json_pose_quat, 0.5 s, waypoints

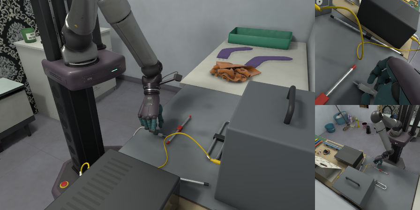R 451 49 18, 21 10 -97, 43 -90 0, 10, tips 17 30 107, 18 65 108, 6 44 74, -10 40 66, -21 39 60. Base. Camera 899 -424 522, -59 62 -52, 73 69 -2
{"arm": {"position": [0.451, 0.049, 0.018], "rotation": [0.025, -0.969, -0.220, -0.113], "gripper": 0.010, "thumb": [0.017, 0.030, 0.107], "index": [0.018, 0.065, 0.108], "middle": [0.006, 0.044, 0.074], "ring": [-0.010, 0.040, 0.066], "little": [-0.021, 0.039, 0.060]}, "base": [0.000, 0.000, 0.000]}

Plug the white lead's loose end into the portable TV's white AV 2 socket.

{"arm": {"position": [0.450, 0.040, -0.004], "rotation": [0.022, -0.973, -0.199, -0.113], "thumb": [0.017, 0.029, 0.107], "index": [0.017, 0.064, 0.108]}}
